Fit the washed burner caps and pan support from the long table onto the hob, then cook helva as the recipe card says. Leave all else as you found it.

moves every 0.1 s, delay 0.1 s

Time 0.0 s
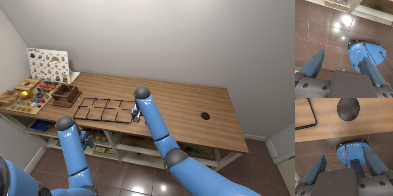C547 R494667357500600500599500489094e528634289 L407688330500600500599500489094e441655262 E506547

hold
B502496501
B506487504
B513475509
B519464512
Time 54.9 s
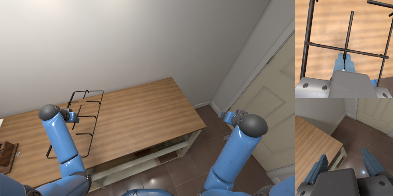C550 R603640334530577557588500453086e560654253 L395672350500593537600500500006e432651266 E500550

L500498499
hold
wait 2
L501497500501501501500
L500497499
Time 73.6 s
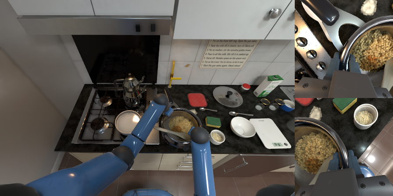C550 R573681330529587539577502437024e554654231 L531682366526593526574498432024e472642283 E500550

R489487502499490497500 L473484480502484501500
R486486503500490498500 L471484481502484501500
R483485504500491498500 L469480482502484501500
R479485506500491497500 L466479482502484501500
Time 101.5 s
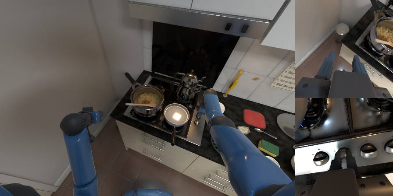C550 R597708382500600499542501591016e575620312 L436643345496575567599496511046e446655249 E500550

L518511515502492485500
L518510514501492485500
L517510513501493484500
L517510514502493484500
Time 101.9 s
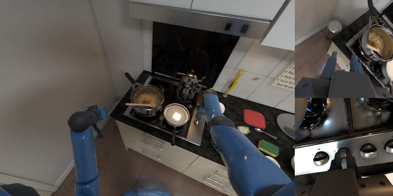C550 R597708382500600499542501591016e575620311 L443648351506573568594473522035e446655249 E500550

L517510514502493485500
L518510514501493485500
L517510514501492484500
L517509514502492484500
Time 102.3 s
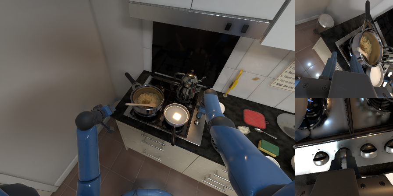C550 R597708382500600499542501591016e575620311 L451652357515569571581451531035e446655248 E500550

L517509513502493485500
L517509514501493485500
L517509514501493485500
L517509514502493485500
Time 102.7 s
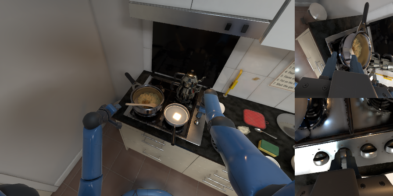C550 R597708382500600499542501591016e575620311 L458656363522564574564433539035e446655248 E500550

L516510514502493485500
L517510514501493484500
L517509514501493484500
L515508513502493486500
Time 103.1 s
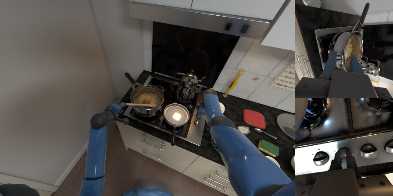C550 R597708382500600499542501591016e575620311 L465661369528556578541420543035e446655248 E500550

L509505508501495492500
hold
hold
L501500500500501500500
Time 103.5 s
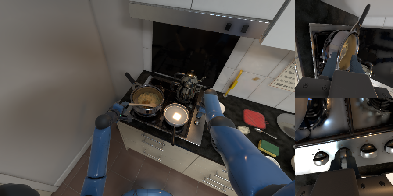C550 R597708382500600499542501591016e575620312 L468662371528553580533417544035e447655248 E500550

hold
hold
L504506510
L507512519501499500500
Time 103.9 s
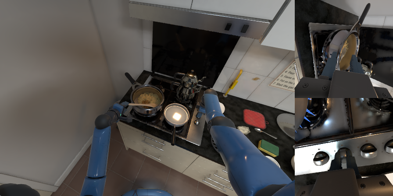C550 R597708382500600499542501591016e575620312 L468663373529553580534417544035e447655250 E500550

L508514522
L507513520
L506510516
L505508513
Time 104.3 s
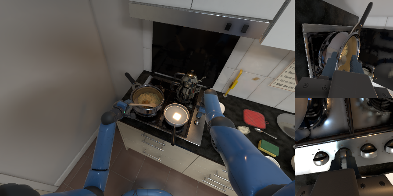C550 R597708382500600499542501591016e575620311 L471668381528553580533416543035e447654256 E500550

L504507512
L504507511
L503505507
hold
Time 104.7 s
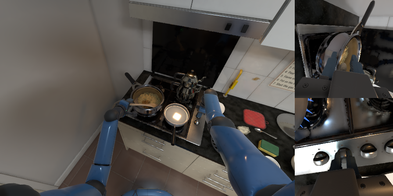C550 R597708382500600499542501591016e575620311 L473671385528553580533416543035e448654260 E500550

hold
hold
L500500500500500501465
hold
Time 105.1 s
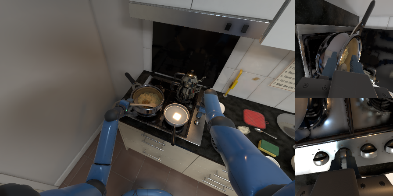C550 R597708382500600499542501591016e575620312 L473671385528553580534416543035e448654260 E500550

hold
L501500501
hold
hold
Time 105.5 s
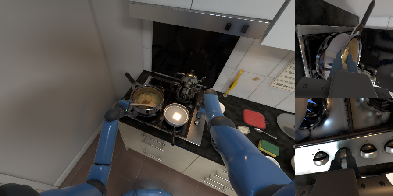C550 R597708382500600499542501591016e575620312 L473671385528553580534416543014e448654260 E500550

hold
hold
hold
L502491509502506505500
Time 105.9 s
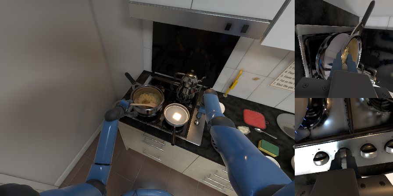C550 R597708382500600499542501591016e575620312 L473671385528553580534416543014e448654260 E500550

L503481518503511510500
L504477522503513511500
L506478521504513511500
L508479519504513512500
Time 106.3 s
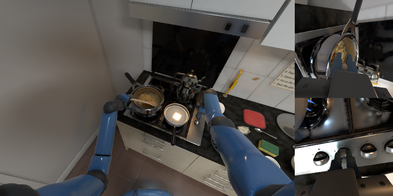C550 R597708382500600499542501591016e575621311 L475662394534554577554421531014e449651271 E500550

L509479518504513512500
L512480517504513511500
L513480516504513511500
L514481515503513511500
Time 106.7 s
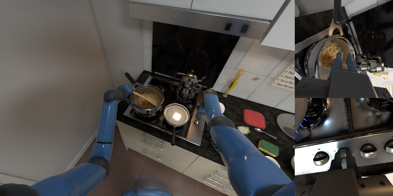C550 R597708382500600499542501591016e575620311 L479654401539556573572432513014e450646283 E500550

L516482514503513512500
L518484512504513512500
L519484511504513511500
L520485509504513511500
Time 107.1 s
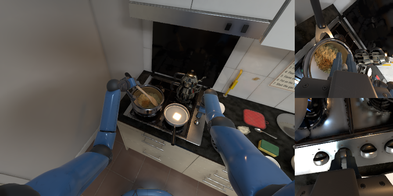C550 R597708382500600499542501591016e575620311 L487646407543559568584446494014e452640293 E500550

L521487508504513512500
L522488507503513512500
L522489505503513511500
L523491503504513511500
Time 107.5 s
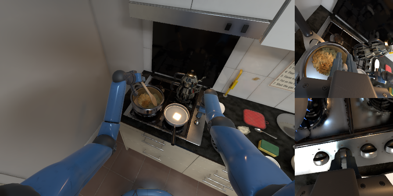C550 R597708382500600499542501591016e575620311 L496641409545564563589462474014e456635300 E500550

L523493502504513512500
L524494500504513512500
L524495499503513511500
L524497497503513511500
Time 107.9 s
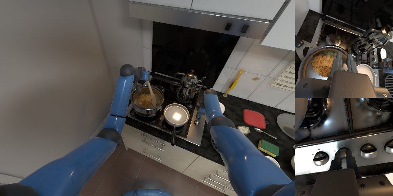C550 R597708382500600499542501591016e575620311 L506638409546568557587480455014e462630305 E500550

L524498496504513512500
L524500495504513512500
L522501494503512511500
L513501496502508507500
